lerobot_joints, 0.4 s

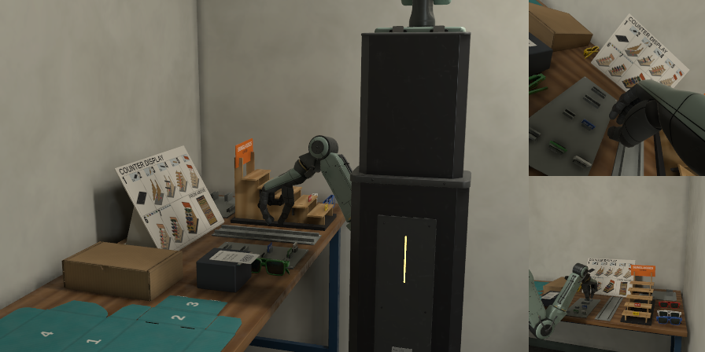R joints -59 7 133 20 -102 -20, 235 427 98, 0 8 -100, 0 100 8, 14, tips 19 40 148, 31 73 150, 9 73 150, -13 48 79. Torso joints 562. Base. Camera -1645 -138 656, 93 30 -21, 30 -95 -1
{"j1.pos": -58.7, "j2.pos": 7.1, "j3.pos": 133.5, "j4.pos": 20.5, "j5.pos": -102.4, "j6.pos": -19.7, "grip.pos": 12, "thumb_x.pos": 19.1, "thumb_y.pos": 39.8, "thumb_z.pos": 148.4, "index_x.pos": 31.0, "index_y.pos": 72.7, "index_z.pos": 149.7, "middle_x.pos": 8.7, "middle_y.pos": 73.1, "middle_z.pos": 149.6, "ring_x.pos": -13.4, "ring_y.pos": 48.4, "ring_z.pos": 79.4, "t1.pos": 562.3, "forward.pos": 0.0, "left.pos": 0.0, "turn_left.pos": 0.0}

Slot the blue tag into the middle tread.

{"j1.pos": -65.8, "j2.pos": 2.7, "j3.pos": 133.1, "j4.pos": 15.1, "j5.pos": -96.2, "j6.pos": -16.1, "grip.pos": 12, "thumb_x.pos": 19.0, "thumb_y.pos": 39.9, "thumb_z.pos": 148.4, "index_x.pos": 31.0, "index_y.pos": 72.8, "index_z.pos": 149.7, "middle_x.pos": 8.7, "middle_y.pos": 73.7, "middle_z.pos": 149.7, "ring_x.pos": -13.3, "ring_y.pos": 48.4, "ring_z.pos": 79.5, "t1.pos": 562.4, "forward.pos": 0.0, "left.pos": 0.0, "turn_left.pos": 0.0}
